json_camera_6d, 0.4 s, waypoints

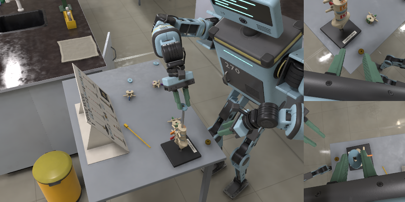R 123 15 1113, 23 94 25, -90 30 -30, 27. L 291 116 1164, -55 31 77, 54 -57 62, 38. Base. Camera 1057, -2 -74 -67
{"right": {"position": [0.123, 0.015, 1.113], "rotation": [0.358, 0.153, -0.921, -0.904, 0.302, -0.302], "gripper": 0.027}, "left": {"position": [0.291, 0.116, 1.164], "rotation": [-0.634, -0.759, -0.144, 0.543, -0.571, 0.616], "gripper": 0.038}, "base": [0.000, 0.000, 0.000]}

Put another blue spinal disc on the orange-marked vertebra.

{"right": {"position": [0.123, 0.026, 1.123], "rotation": [0.355, 0.155, -0.922, -0.906, 0.301, -0.299], "gripper": 0.000}, "left": {"position": [0.291, 0.116, 1.164], "rotation": [-0.634, -0.760, -0.144, 0.543, -0.571, 0.616], "gripper": 0.038}, "base": [0.000, 0.000, 0.000]}
